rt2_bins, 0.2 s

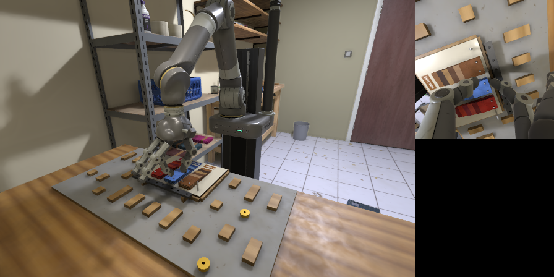R 588 58 94, 8 2 -100, 93 -36 7, 23, tips 0 -24 176, 30 125 157, 0 22 178, -30 125 157. Base. Camera 1014 457 408, -79 -51 -35, -53 85 -3

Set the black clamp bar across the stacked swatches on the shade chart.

0 133 123 128 126 126 56 216 128 128 128 128 128 128 128 128 128 128 128 128 128 128 128
